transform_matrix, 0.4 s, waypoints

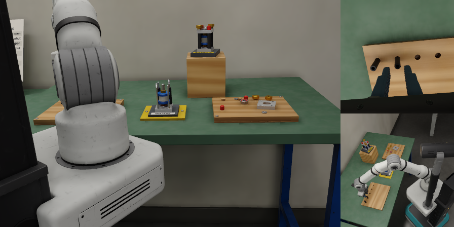R 373 521 97, 1 0 -100, 56 -83 0, 25. Base. Camera -334 -542 383, 72 61 -33, 63 -78 -4
matrix: 0.827 0.562 0.006 0.373 0.562 -0.827 0.001 0.521 0.005 0.003 -1.000 0.097; gripper: 0.025
base: 0.000 0.000 0.000

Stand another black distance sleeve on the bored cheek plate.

matrix: 0.827 0.562 0.006 0.373 0.562 -0.827 0.001 0.521 0.005 0.003 -1.000 0.067
